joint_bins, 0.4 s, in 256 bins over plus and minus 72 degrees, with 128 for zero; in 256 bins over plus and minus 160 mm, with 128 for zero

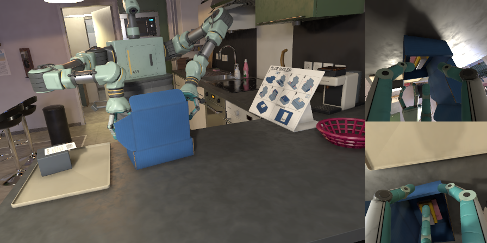R joints 79 50 -84 115 -138 112 79, 459 -253 117, 5 -4 -100, -61 79 -6, 55, tips 0 -35 147, 31 18 147, -31 18 147. L joints 116 21 -144 122 19 -22 24, 478 18 138, 33 -56 -77, 79 60 -10, 55, tips 0 36 147, 31 -18 146, -31 -18 147. Torso joints 477. Base. Camera 1443 -477 451, -85 43 -30, 48 87 -9

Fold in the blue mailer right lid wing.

121 141 140 134 137 109 121 98 128 128 128 128 128 128 128 128 128 136 110 123 118 199 138 72 100 128 128 128 128 128 128 128 128 128 128 128 128 128
